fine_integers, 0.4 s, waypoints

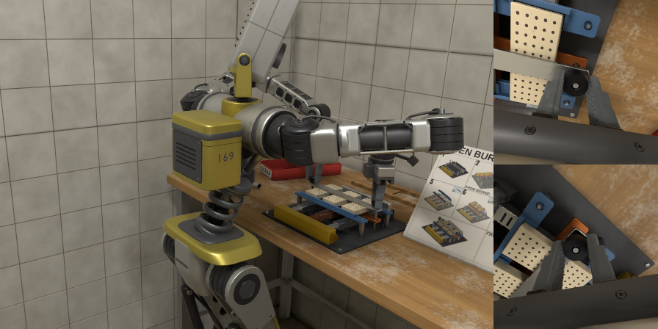R 388 -193 93, 0 0 -100, -59 -81 0, 27. L 388 63 94, 0 0 -100, -2 100 0, 27. Base. Camera -728 -1010 602, 59 75 -29, 79 -61 3
38760,-19268,9337,-29865,9707,-33,2658,38811,6322,9377,-273,31401,2,2684,0,0,0

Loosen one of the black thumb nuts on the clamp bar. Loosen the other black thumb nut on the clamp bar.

38774,-19264,9322,-31154,-4119,-25,0,38815,6323,9356,-13816,28200,15,0,-2,1,0
